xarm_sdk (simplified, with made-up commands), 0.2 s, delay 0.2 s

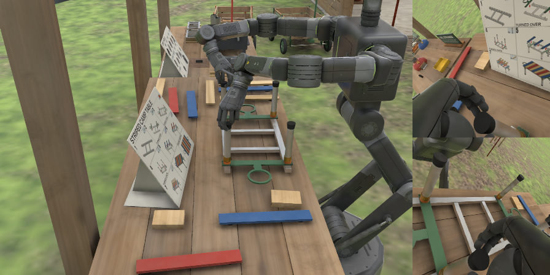R 513 -202 1001, -1 0 -100, -64 77 0, 33, tips 15 23 124, 24 71 125, 7 71 125, -10 41 66, -21 39 59. L 520 180 1001, 0 1 -100, -55 -83 -1, 33, tips 15 -23 124, 24 -70 125, 6 -71 126, -9 -40 66, -21 -39 60. Base. Camera 617 1492 1717, -1 -86 -51, -100 2 -1
right.set_servo_cartesian([512.8, -201.9, 1001.3, 179.9, -0.5, -140.3])
right.set_gripper_position(293)
right.move_thumb(14.8, 22.6, 124.2)
right.move_index(23.8, 70.6, 125.2)
right.move_middle(6.6, 70.8, 125.1)
right.move_ring(-9.8, 40.8, 66.1)
right.move_little(-21.1, 39.5, 59.0)
left.set_servo_cartesian([520.3, 179.7, 1001.2, -179.6, 0.2, -33.4])
left.set_gripper_position(290)
left.move_thumb(14.9, -22.9, 124.3)
left.move_index(23.8, -70.4, 125.1)
left.move_middle(6.3, -70.8, 125.7)
left.move_ring(-9.5, -40.1, 65.6)
left.move_little(-21.3, -39.2, 59.5)
base.move(0.0, 0.0, 0.0)

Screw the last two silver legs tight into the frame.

right.set_servo_cartesian([512.9, -201.4, 1001.0, 179.9, -0.5, -143.9])
right.set_gripper_position(76)
right.move_thumb(14.9, 32.5, 124.2)
right.move_index(23.8, 60.6, 125.2)
right.move_middle(6.6, 61.7, 125.1)
right.move_ring(-9.8, 40.7, 65.7)
right.move_little(-20.9, 39.5, 59.1)
left.set_servo_cartesian([520.2, 179.4, 1000.3, -179.7, 0.0, -36.8])
left.set_gripper_position(79)
left.move_thumb(14.9, -27.9, 124.3)
left.move_index(23.9, -65.3, 125.2)
left.move_middle(6.3, -66.4, 125.6)
left.move_little(-20.9, -39.0, 59.0)
base.move(0.0, 0.1, 0.0)
